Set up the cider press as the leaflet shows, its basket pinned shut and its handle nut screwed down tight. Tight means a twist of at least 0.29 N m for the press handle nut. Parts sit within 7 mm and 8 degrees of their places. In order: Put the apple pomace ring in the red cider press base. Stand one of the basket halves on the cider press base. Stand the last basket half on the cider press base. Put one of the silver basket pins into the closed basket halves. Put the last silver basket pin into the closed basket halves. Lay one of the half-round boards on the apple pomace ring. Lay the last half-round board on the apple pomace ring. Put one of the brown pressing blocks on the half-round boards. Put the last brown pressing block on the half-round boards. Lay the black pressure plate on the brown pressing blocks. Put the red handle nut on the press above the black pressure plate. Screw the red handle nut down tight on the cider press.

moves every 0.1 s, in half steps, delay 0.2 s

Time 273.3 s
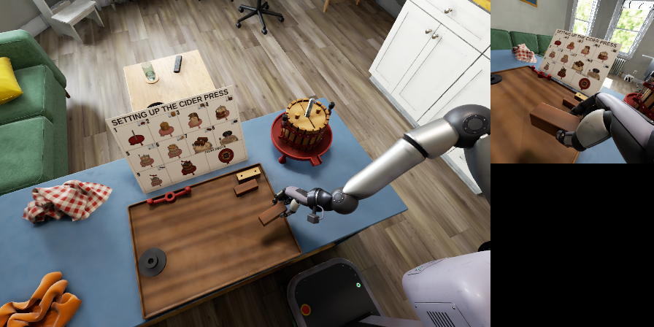C560 R523679315450581470449500586016t512519604i512558606m505538553r492536547e615600328

R519412600499506503500
R519414600501506502500
R518414598501506502500
R518414598498506501500
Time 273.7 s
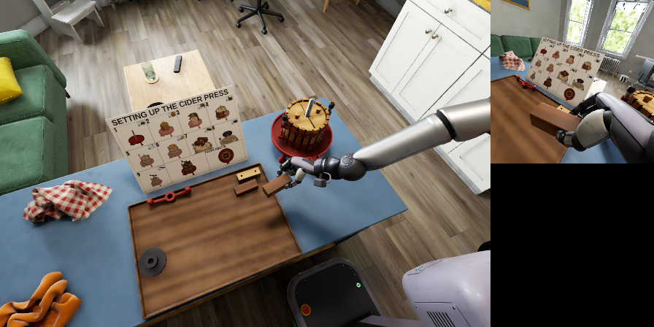C560 R526664332448580471452500587016t512519604i512558606m505538553r492536547e622588324

R518412598499506503500
R520414602499506503500
R525418603502506503500
R534428607502508503500
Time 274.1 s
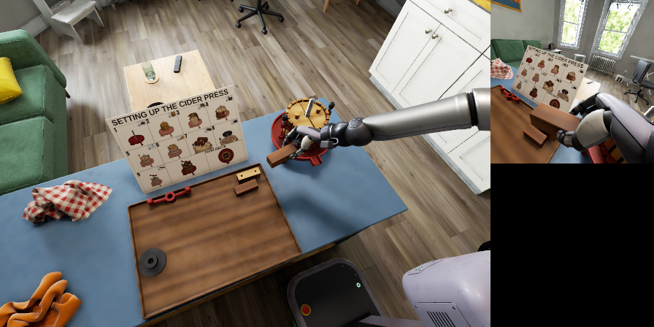C560 R529650350446579472455500589016t512519604i512558606m505538553r492536547e620576312

R541438610500508504500
R551454612499510503500
R556466613499510503500
R562480612499510503500e505530536
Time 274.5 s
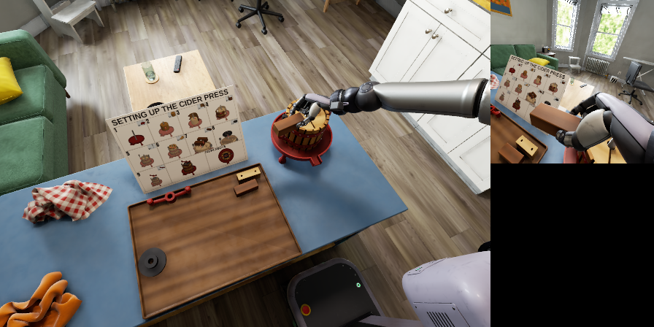C560 R535639369443578475459499591016t512519604i512558606m505538553r492536547e615574308

R567490611500512504500e513538546
R571500611499512505500e517546553
R571512607499512505500e521554557
R561540589500510504500e519560556
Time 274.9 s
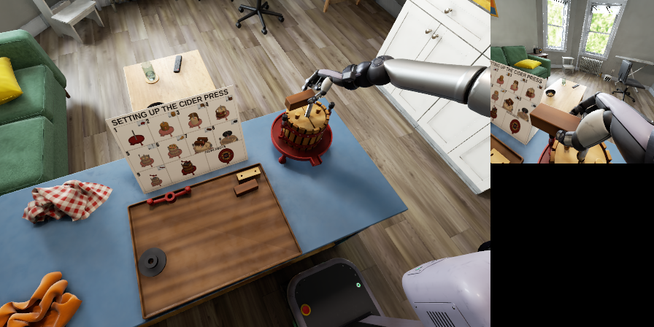C560 R546637389439576478465499593016t512519604i512558606m505538553r492536547e617580316

R546564568e518562552
R528570540501504502500
R513558518
R504534502
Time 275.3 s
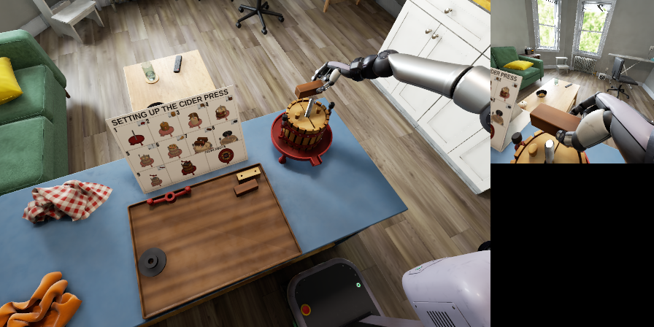C560 R555646402437575480468499595016t512519604i512558606m505538553r492536547e620590325

R499514498
hold
hold
hold
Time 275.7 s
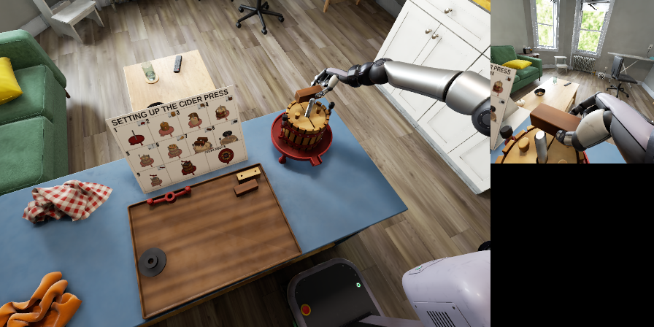C560 R556650403437575480469499595016t512519604i512558606m505538553r492536547e621593326

hold
hold
hold
R499496494
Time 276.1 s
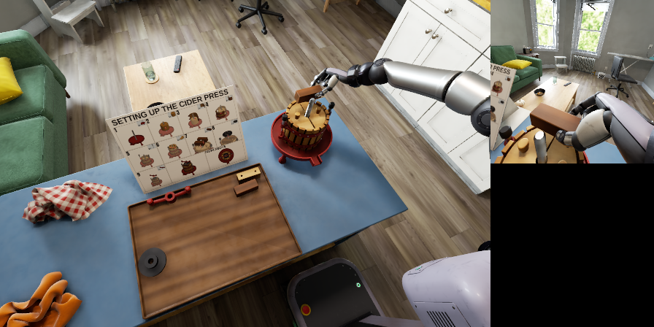C560 R556650403437575480469499595016t512519604i512558606m505538553r492536547e620593326

hold
hold
hold
hold
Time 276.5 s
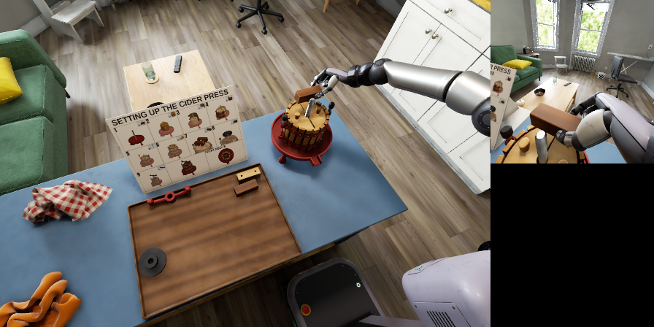C560 R555650403437575480469499595016t512519604i512558606m505538553r492536547e620593326

R497504495
R495510491
R494516490
R494516490499500503500
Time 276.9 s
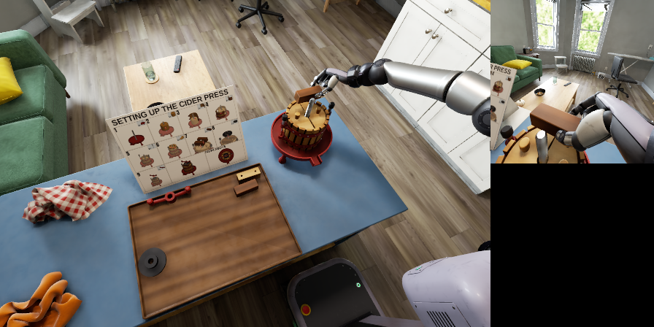C560 R555651402437575481469499595016t512519604i512558606m505538553r492536547e621593326

hold
hold
hold
hold
